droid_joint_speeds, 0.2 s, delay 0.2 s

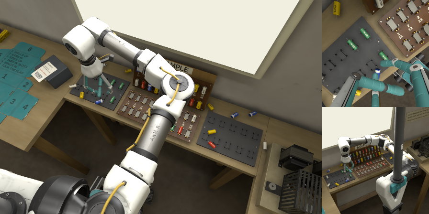R joints 95 16 -81 88 -94 100 61, 525 51 67, 0 -4 -100, -98 -17 1, 49, tips 0 53 154, 17 10 200, -17 10 200. Torso joints 247. Base. Camera 95 -334 873, 45 13 -88, 24 -97 -2

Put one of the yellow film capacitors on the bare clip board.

[-0.07, -0.31, -0.05, -0.28, -0.08, -0.14, -0.16, 0.72, 0.000, 0.000, 0.000, 0.000, 0.000, 0.000, 0.000, 0.000, 0.000, 0.000, 0.000, 0.000, 0.00]
